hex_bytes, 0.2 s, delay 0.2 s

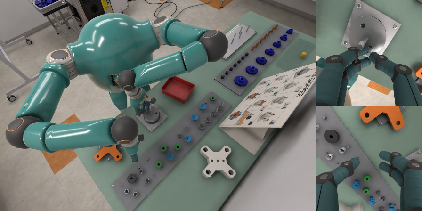R -130 627 170, -9 99 7, -22 -9 97, 35, tips 0 -26 146, 12 26 147, -12 26 147. L -101 671 365, 12 99 4, -38 8 -92, 0, tips 0 8 145, 12 -9 147, -12 -3 145. Base. Camera 756, -4 87 50, 100 5 0

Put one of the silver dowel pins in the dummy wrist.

800800800800800800B8C8008008008008008008008008007FA804837800800800FFF800800800800800800800800800800800800
